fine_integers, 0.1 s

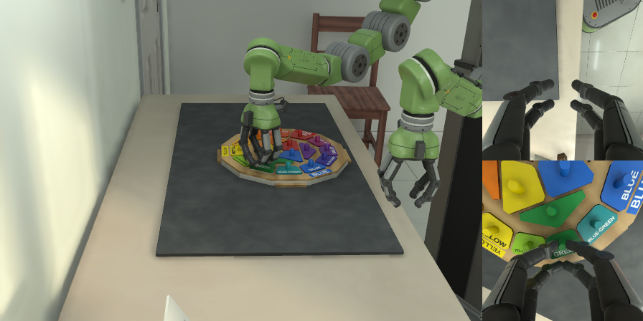R 635 -54 53, 0 0 -100, -31 95 0, 8, tips 18 -12 147, 18 12 147, -18 6 144, -18 -6 144. L 501 307 95, 0 0 -100, -89 46 0, 26, tips 19 21 146, 18 -21 147, -18 -21 146, -18 21 146. Base. Camera 1261 1057 632, -42 -81 -42, -89 45 2
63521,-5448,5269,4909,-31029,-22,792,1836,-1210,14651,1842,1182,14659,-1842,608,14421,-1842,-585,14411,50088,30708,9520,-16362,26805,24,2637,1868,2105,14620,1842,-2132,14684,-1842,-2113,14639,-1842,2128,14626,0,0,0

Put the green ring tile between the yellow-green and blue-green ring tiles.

63552,-5452,4715,4785,-31041,-18,0,1836,-321,14263,1842,-150,14137,-1842,-8,14125,-1842,31,14113,50103,30678,9521,-16361,26805,26,2629,1869,2155,14594,1842,-2122,14689,-1842,-2147,14649,-1842,2094,14634,0,-5,1
